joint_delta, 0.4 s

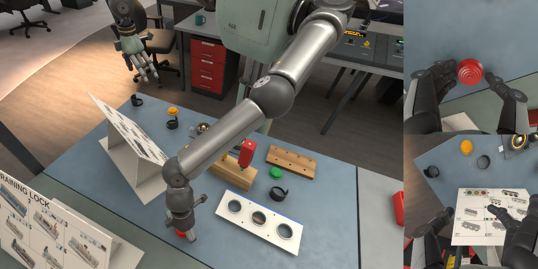R joints 129 53 -124 124 -76 17 66, 442 -277 316, 0 0 -100, 0 100 0, 65, tips 0 -42 145, 23 102 129, 0 40 147, -23 102 129. L joints 80 11 -127 40 -55 22 28, 662 217 21, 0 -1 -100, 20 98 -1, 55, tips 0 37 144, 23 -36 146, 0 -36 147, -23 -36 146. Torso joints 834. Base. Camera 812 427 759, -50 -46 -73, -69 72 2

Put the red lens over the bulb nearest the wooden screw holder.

R500500500500500500500499t500500500i500500500m500500500r500500500 L500500500500500500500490t500495500i500505500m500505500r500505500 B500500500
